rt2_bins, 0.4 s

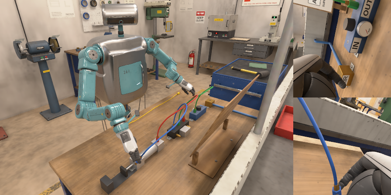R 563 -373 96, 18 25 -95, 83 -55 1, 5, tips 15 32 124, 16 59 125, 7 45 63. L 379 355 84, 3 58 -81, -100 -1 -4, 18, tips 15 -24 124, 15 -71 125, 6 -43 74. Base. Camera 977 -753 653, -62 65 -44, 73 68 -2

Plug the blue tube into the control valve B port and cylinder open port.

0 128 128 129 131 125 129 255 128 128 128 128 128 128 128 128 128 128 128 128 128 128 128 208 128 128 128 128 128 128 128 128 128 128 128 128
